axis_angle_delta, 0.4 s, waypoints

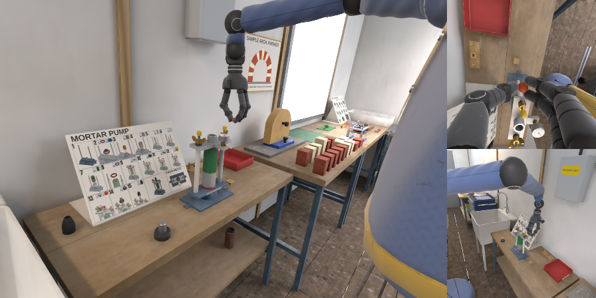R 772 -432 314, -11 0 -99, -99 -9 11, 10, tips 0 -17 176, 15 15 178, -15 16 178. Base. Camera 149 401 528, 59 -74 -33, -76 -64 9

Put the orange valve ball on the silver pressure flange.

position: -1.2 11.0 2.4; rotation: -0.01 0.01 1.00 25.0; gripper: 0.0; thumb: 0.0 0.6 -0.2; index: 0.0 -0.4 -0.1; middle: 0.0 -0.5 -0.2
base: 0.0 0.0 -0.1
